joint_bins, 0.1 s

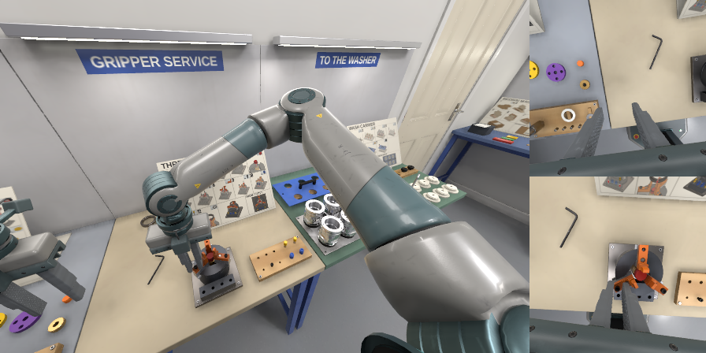R joints 107 11 -107 116 -81 71 -74, 458 33 106, 0 0 -100, -9 -100 0, 16. L joints 104 61 -95 130 -81 91 -111, 460 296 161, 0 0 -100, 0 -100 0, 54. Torso joints 664. Base. Camera 136 -34 587, 75 -34 -57, -41 -91 0

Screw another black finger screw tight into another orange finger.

125 129 131 128 127 131 84 31 128 128 128 128 128 128 128 108 128 128 128 128
